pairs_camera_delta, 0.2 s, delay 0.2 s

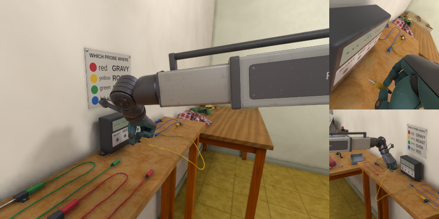R -97 120 585, -16 95 28, 40 -20 89, 0, tips 18 37 104, 19 57 103, 7 33 70, -8 28 65, -17 31 57. Base. Camera 293, 3 -98 -22

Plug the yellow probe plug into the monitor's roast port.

position x=-4 y=+1 z=-3 rotation rx=+0.0 ry=+1.4 rz=+0.3 grip=+1 thumb thumb_x=+0 thumb_y=+5 thumb_z=-3 index index_x=+1 index_y=-7 index_z=-4 middle middle_x=+0 middle_y=+0 middle_z=+1 ring ring_x=+0 ring_y=+0 ring_z=-2 little little_x=+1 little_y=+0 little_z=+1 | base forward=+0 left=+0 turn_left=+0.0
